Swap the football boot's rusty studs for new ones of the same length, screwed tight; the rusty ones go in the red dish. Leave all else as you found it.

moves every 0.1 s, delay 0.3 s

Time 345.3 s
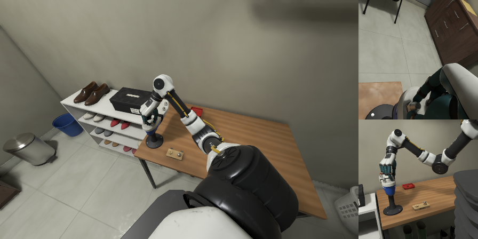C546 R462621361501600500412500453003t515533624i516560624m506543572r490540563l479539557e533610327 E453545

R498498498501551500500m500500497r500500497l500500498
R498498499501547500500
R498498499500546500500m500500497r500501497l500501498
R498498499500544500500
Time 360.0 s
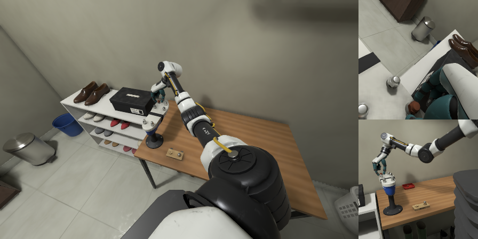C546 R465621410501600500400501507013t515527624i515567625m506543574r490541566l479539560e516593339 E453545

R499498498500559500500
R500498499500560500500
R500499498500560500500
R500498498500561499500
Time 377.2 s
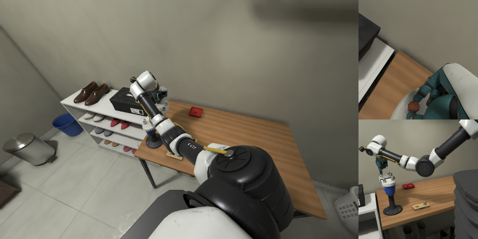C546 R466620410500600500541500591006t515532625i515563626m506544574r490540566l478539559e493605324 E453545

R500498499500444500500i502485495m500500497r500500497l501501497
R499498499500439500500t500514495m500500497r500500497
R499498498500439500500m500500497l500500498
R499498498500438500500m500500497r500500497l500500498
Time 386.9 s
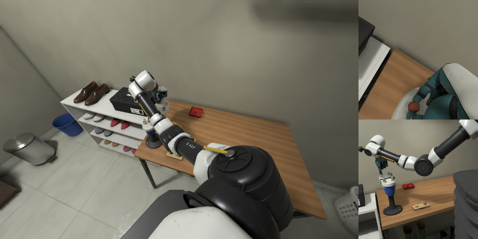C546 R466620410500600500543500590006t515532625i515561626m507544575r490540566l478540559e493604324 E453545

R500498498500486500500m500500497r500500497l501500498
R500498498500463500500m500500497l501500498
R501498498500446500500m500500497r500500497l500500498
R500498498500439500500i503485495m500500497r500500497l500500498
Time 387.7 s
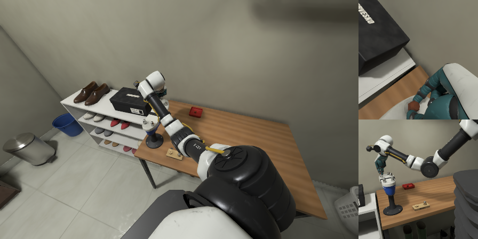C546 R466620410501600500483500598004t516534624i516560625m507544568r490540560l479540554e506609325 E453545

R499498497499446501500m500501498r500501499
R499498497499450501500
R500498498500454501500i501486495l500501499
R500498498500461501500t501506498i501493498
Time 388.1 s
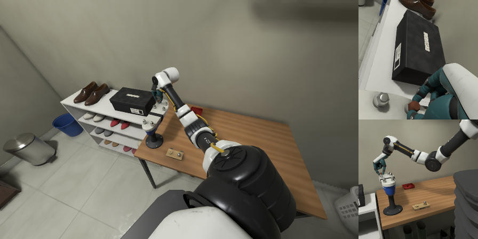C546 R465620410501600500412501547004t515534624i517560625m507544564r490540558l478541552e519600335 E453545

R500498497500467500500t500499500i500501500m500499500l500500501
R500498497500479500500t500498500i501503500r500499501l500499501
R500498497500499500500t499496500i500504500
R501498498500517500500t500497500i500504500
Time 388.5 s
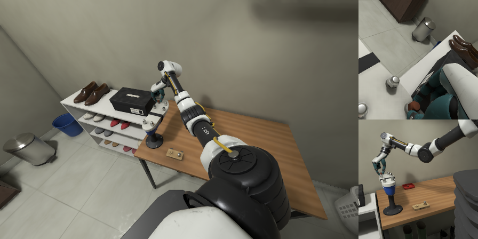C546 R465620410500600500401500489005t515533624i516560625m507545563r490541557l478542551e510585342 E453545

R502498498500525500500
R501497498500526500500t500499500m500500504r500500502l501500502
R500497498500531500500t500499500i499501500m500500506r500500504
R499498498501541500500i499501500m499500507r500499504l501499505
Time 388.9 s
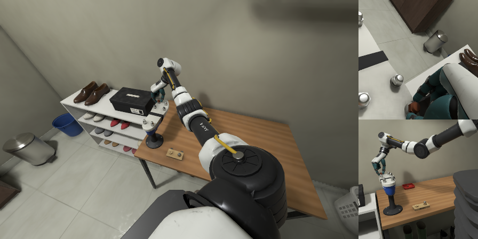C546 R465620410500600500400500492011t515529624i516565625m507544563r491540558l478541552e513589340 E453545

R499498498501548500500t500499500m499500506r499501504
R500498497500553501500m500500502r499501504l500500503
R500498498500556501500m500500502l500500502
R500499499500559500500m500500502r500500502l500500502
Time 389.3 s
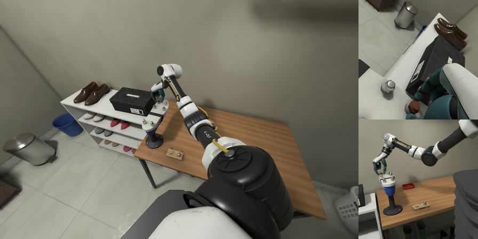C546 R465620410501600500405501531012t515528624i516566625m507544569r491540561l479540554e519598336 E453545

R499499499500560499500
R499498498500562499500m500500502r500500501
R500498498500559499500t500503500i500495500r500500501l500499501
R500498498500549499500
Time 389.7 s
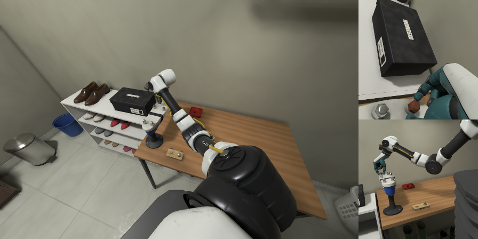C546 R465620410499600500461500592013t515528624i515567625m506544573r490541565l479540558e509609326 E453545

R500498498500535499500t500503500i500495500
R500498498500516499500t500503501i500496500
R501498498500497499500
R501498498500471499500t500501500i500498499
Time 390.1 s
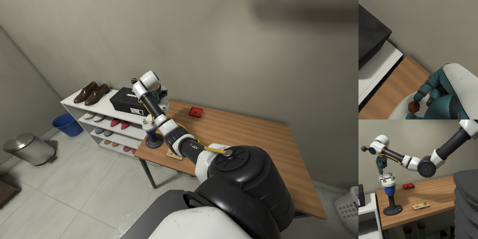C546 R466620410499600500528500596009t515529624i515563626m506544574r490540566l478539560e496607324 E453545

R501498498500451499500t500503498i501494498r500500499l501500499
R500498498500441500500t501508497i502489497m500500497r500500497l501500497
R499498498500439500500t500512496i502486495
R498498498500438500500t500513496i503484495m500500497r500500497
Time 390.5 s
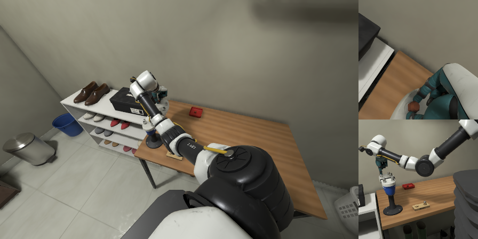C546 R466620410500600500528500596006t515531625i515562626m506544574r490540566l478539560e496606324 E453545

R498498498500439501500t500513496i503484494m500500497r500500497l501501497
R499497497499442501500m500500497
R499497497499445501500t502513496m500500497r500500497
R500497497500450501500m500500497r500500497l500500498
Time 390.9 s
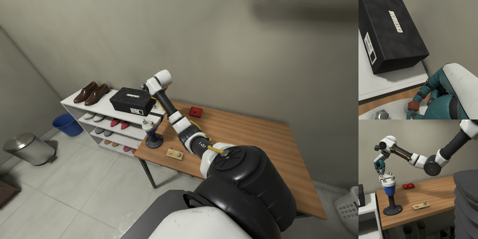C546 R465620410501600500449501586004t515533624i516560625m507544571r490540563l479539557e514608328 E453545

R500497497500455501500
R500498497500459501500t503512496i502486495m500500498l500500498
R500498497499464501500t501505498i501494498m500500499l501500500
R500497497500471500500t500499500i500501500m500500501r500500501l500500501
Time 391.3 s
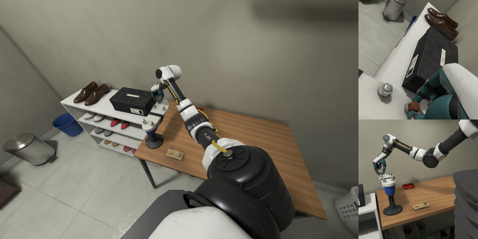C546 R465620410501600500402501521004t514533624i516560625m507544567r490540559l479540554e516595338 E453545

R500497497500489500500t499498500i500503500
R501497497500508500500t500496500i500504500l500500501
R502498497500521500500
R501498497500526500500i500503500m500500501r500500501l501500501
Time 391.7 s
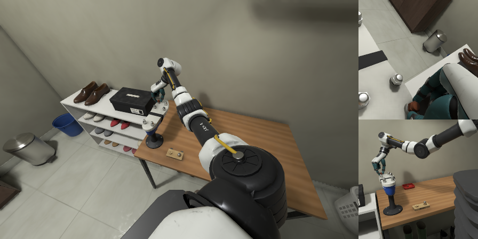C546 R465620410500600500402500480006t515532624i516561625m507544566r490540559l479540553e508583342 E453545

R500498498500528500500i499502500m500500502r500500503l501499502
R499498498500535500500t500499501i499502500m500501503r500501503l500499504
R499498498500544500500m500501503r500501503
R500498498501551501500m500500502r500500503l500500503
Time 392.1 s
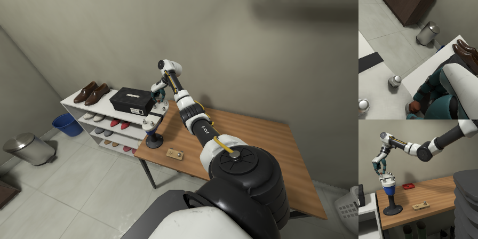C546 R465620410500600500400500499011t514528624i516565625m507544568r490540560l479540554e514591340 E453545

R500498498501555501500m499500502
R500498498500558500500t501500500r500500502
R499498498500559500500m500500502l500500501
R499499499500560500500
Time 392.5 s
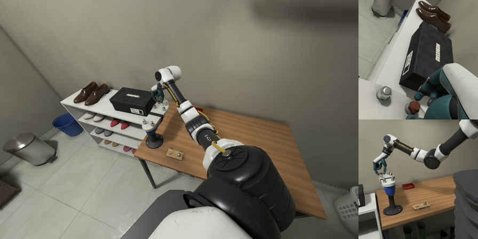C546 R465620410500600500421500561014t514527624i515567625m507545571r490540564l479539558e519605331 E453545

R500499499500562499500
R500498498500556499500t500505500i500496500m500499502
R499497497500544499500
R500498498500528499500t500505500i500495500
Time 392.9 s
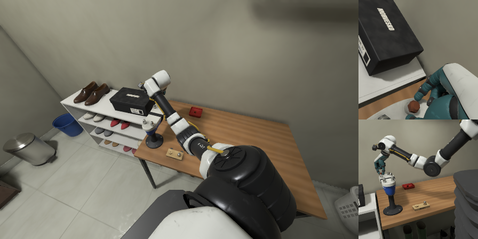C546 R465620410499600500479500598013t515527624i515567625m506544573r490541566l479539559e508609326 E453545

R501498498500514499500t500501500i500499500
Rt500505499i501495499m500500499r500500499l500500499
Rt501511497i502490497m500500497r500500497l501500498
Rt501516495i502484495l501500497
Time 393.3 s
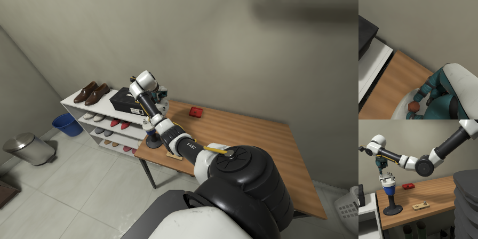C546 R466620410499600500542500591006t515532625i515563625m507543575r490541566l479539560e493604324 E453545

Rm500500497r500500497
Rm500500497r500500497l501500497
R499498499m500500497
R499498500m500500497r500500497l501501498
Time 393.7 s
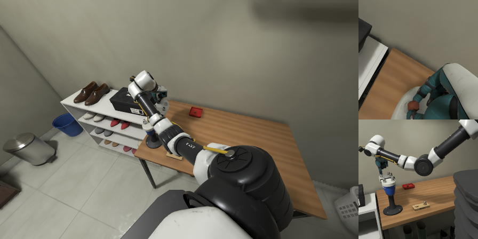C546 R466620410500600500544500590003t516534624i515561625m507543572r490540563l479539557e492604324 E453545

Rm500500497r500500497l500500498
hold
Rt501514496i502488496m500500497r499501497l500500498
Rt502513496m500500497
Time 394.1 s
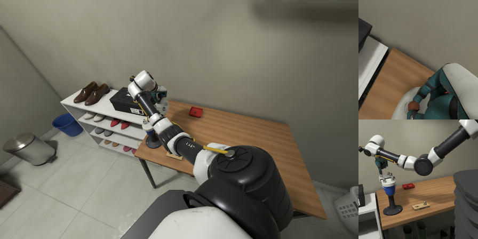C546 R466620410500600500544500590003t515534624i516560625m507544568r491540560l480539554e492604324 E453545

R499498499500496500500i502489496m500500497l500501499
R500498499500477500500t502512496m500501498r500501499l500501499
R500498500500455500500
R500498500500442500500
R499498499500438500500t502515495i502488496m500501499r500502499l500501499
